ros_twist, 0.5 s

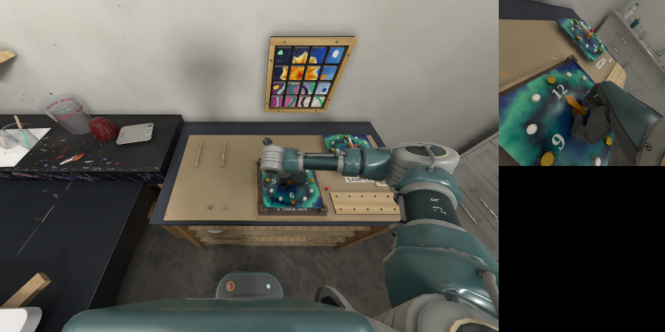R 469 -167 857, 0 1 -100, 26 -97 -1, 11, tips 20 29 106, 17 65 108, 7 45 63, -10 43 56, -22 42 51. Base. Head 0 54. Camera 126 -3 1442, 59 0 -81, 0 -100 0

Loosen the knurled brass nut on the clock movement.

twist: {linear: {x: 0.000, y: -0.001, z: 0.000}, angular: {x: 0.00, y: -0.01, z: 0.47}}
gripper: {position: 0.000}
thumb: {thumb_x: 0.000, thumb_y: 0.002, thumb_z: 0.000}
index: {index_x: 0.000, index_y: 0.000, index_z: 0.000}
middle: {middle_x: 0.000, middle_y: 0.000, middle_z: 0.000}
ring: {ring_x: 0.000, ring_y: 0.000, ring_z: 0.000}
little: {little_x: 0.000, little_y: 0.000, little_z: 0.000}
cmd_vel: {linear: {x: 0.000, y: 0.000}, angular: {z: 0.000}}
head: {pan: 0.00, tilt: 0.00}
